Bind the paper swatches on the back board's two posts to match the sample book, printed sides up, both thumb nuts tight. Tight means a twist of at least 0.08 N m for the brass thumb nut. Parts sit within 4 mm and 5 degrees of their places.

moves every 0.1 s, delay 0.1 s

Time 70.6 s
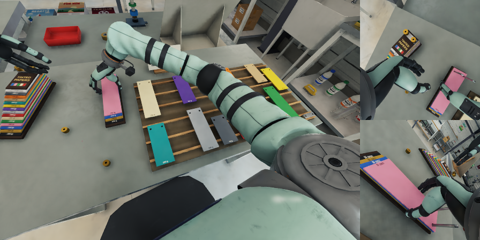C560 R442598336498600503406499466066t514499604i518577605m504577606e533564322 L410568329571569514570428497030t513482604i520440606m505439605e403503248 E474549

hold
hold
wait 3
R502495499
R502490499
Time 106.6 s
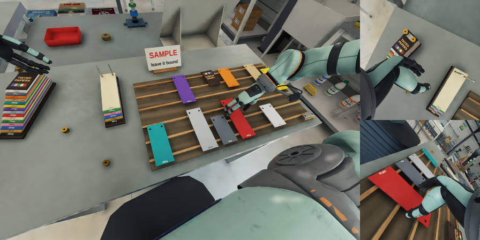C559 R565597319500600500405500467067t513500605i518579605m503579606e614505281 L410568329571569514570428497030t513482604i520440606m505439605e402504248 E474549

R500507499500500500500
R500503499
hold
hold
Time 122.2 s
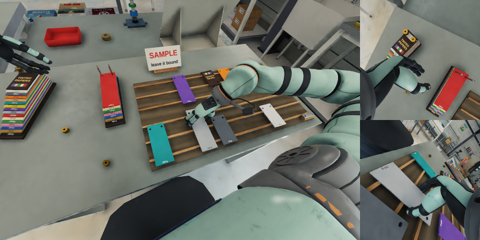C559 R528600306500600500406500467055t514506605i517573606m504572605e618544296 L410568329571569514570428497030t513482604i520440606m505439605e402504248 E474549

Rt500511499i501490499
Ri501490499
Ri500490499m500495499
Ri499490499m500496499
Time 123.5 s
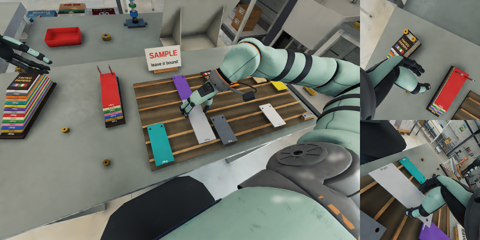C559 R520587310500600499406500467054t515503604i518569605m503570605e614544302 L410568329571569515570429497030t513482604i520440606m505439605e402504249 E474549

R451491519500499500500
R450492519
R450492518500500501500
R451492518500500501500
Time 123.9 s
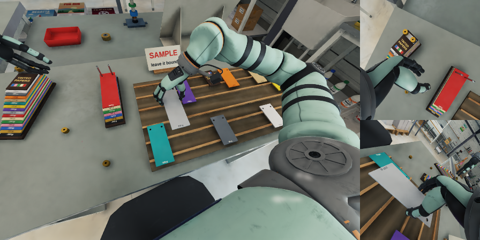C560 R496583319501600498406500466054t515503604i518569605m503570605e587555321 L410568329571569514570428498030t513482604i520440606m505439605e402504248 E474549

R451493519
R451493520500500501500
R450493520
R451494520
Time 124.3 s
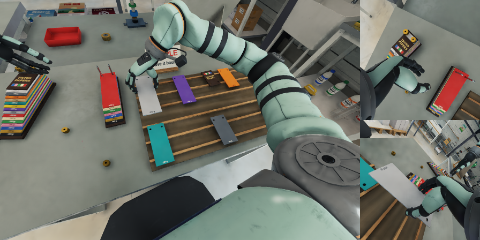C559 R477580327501600496406500465054t515503604i518569605m503570605e570555327 L410568329571569514570428497030t513482604i520440606m505439605e402504248 E474549

R451494520501500501500
R451497520
R453500520
R459502517501501501500
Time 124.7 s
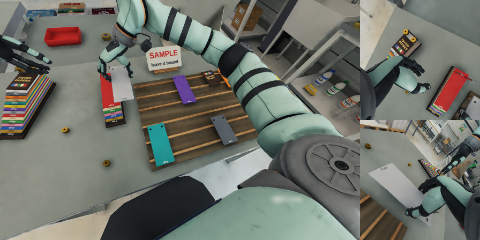C559 R452579337501600496407500464054t515503604i518569605m503570605e540550327 L410568329571569514570428497030t513482604i520440606m505439605e403504248 E474549

R466504514
R476503511
R486502507
R494501504
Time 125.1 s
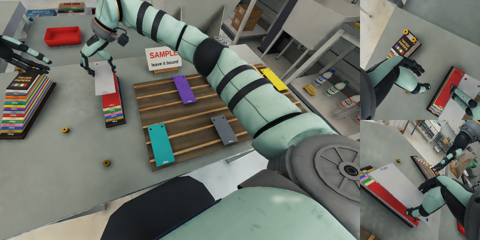C559 R441580341501600496406500465054t515503604i518569605m503570605e528548323 L410568329571569514570428497030t513482604i520440606m505439605e403504248 E474549

hold
hold
R502499499
hold
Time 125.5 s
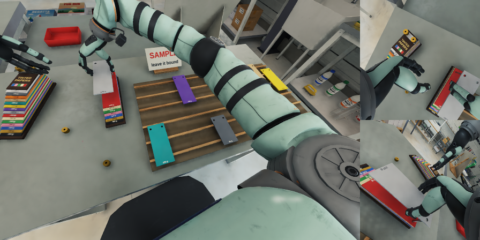C559 R439581342501600497406500465054t515503604i518569605m503570605e525547322 L410568329571569514570428497030t513482604i520440606m505439605e403504248 E474549

hold
hold
hold
hold
hold
R502499499
hold
R502498499
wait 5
R501500498
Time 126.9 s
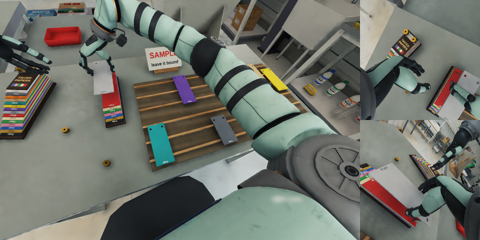C559 R440581342501600497406499465054t515503604i518569605m503570605e525548322 L410568329571569514570428497030t513482604i520440606m505439605e403504248 E474549

R501503498502500501500
R502504498
R502504498
R501503499
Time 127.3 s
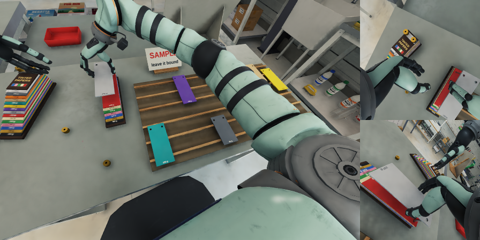C559 R440583342500600498406499465054t515503604i518569605m503570605e526549323 L410568329571569514570428497030t513482604i520440606m505439605e403504248 E474549

R501503499
R502502499
R502501499
hold
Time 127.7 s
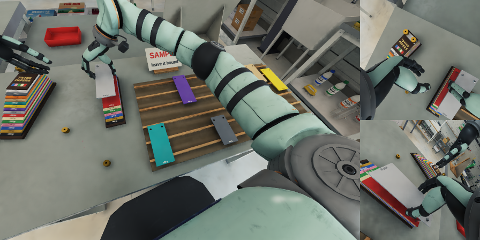C559 R440585342500600499406499465054t515503604i518569605m503570605e527550322 L410568329571569514570428497030t513482604i520440606m505439605e403504248 E474549

R501499498
R501499498
hold
hold
hold
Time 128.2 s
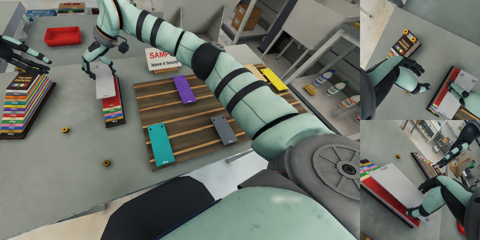C559 R440585342500600498406499465054t515503604i518569605m503570605e526550322 L410568329571569514570428497030t513482604i520440606m505439605e403504248 E474549

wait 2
R501499499
R501501499
R501505499
R502509499
R502510499
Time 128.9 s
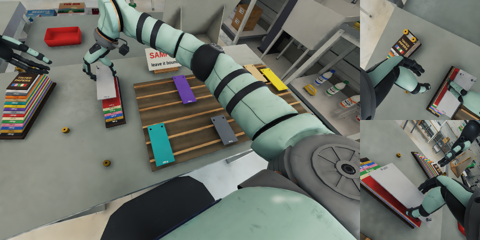C559 R440588342500600498406499465054t515503604i518569605m503570605e526552322 L410568329571569514570428497030t513482604i520440606m505439605e403504248 E474549

R501510499
R501510499
R501509498
R501506498
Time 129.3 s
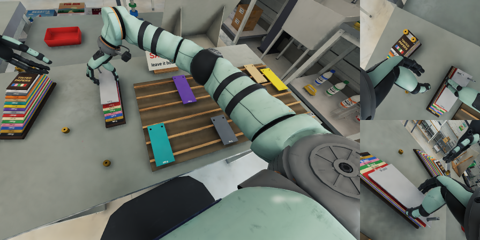C559 R440593342500600498406499465054t515503604i518569605m503570605e526555322 L410568329571569514570428497030t513482604i520440606m505439605e403504248 E474549

R501502499
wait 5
Rt500506500i500499500m500498500
Rt499500500i500499500m500499500
Rt500499500i500501500m500501500
Rt500498500i500501500m500502500
